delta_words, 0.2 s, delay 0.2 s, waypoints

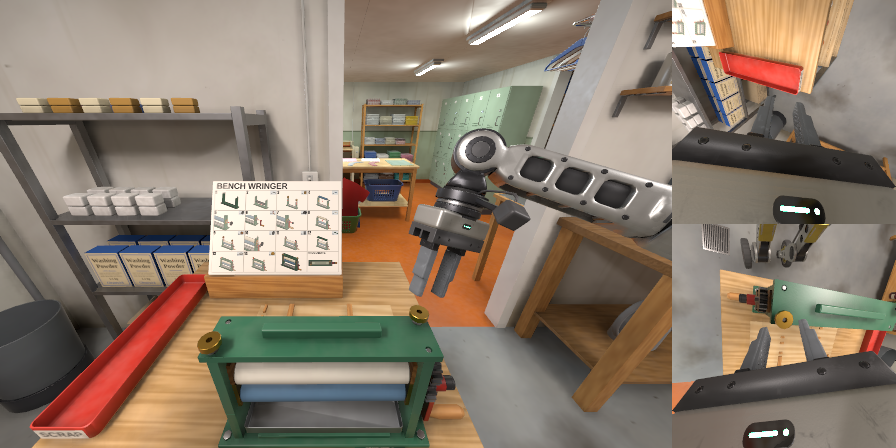R 146 238 279, -27 92 -28, -87 -36 -34, 41. L -400 205 122, -11 88 47, -18 45 -88, 28. Base. Head -13 25. Camera 536, 0 42 91, 100 0 0

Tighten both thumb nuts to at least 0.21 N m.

R left 5 up 2 near 5 tipaway 10 ccw 19 L right 1 away 1 tipaway 0 B500500500
